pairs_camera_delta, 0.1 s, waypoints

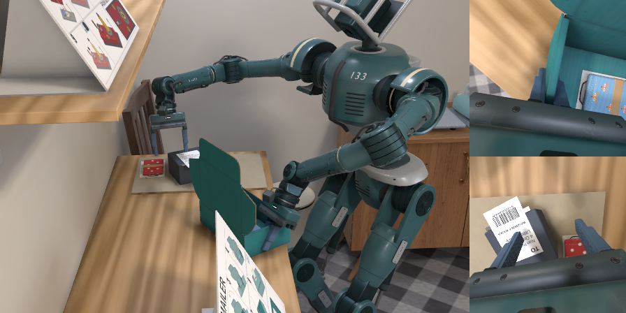R -208 -21 1890, 10 99 12, -97 12 -20, 87. L 78 236 1552, -42 90 10, -55 -34 77, 9. Base. Camera 1670, -2 -91 -42

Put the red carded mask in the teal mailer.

R: position x=-73 y=-39 z=+78 rotation rx=+2.4 ry=+6.6 rz=+4.2 | L: position x=-1 y=+0 z=-1 rotation rx=-0.6 ry=-0.3 rz=+0.3 grip=-5 | base forward=+0 left=+0 turn_left=+0.0
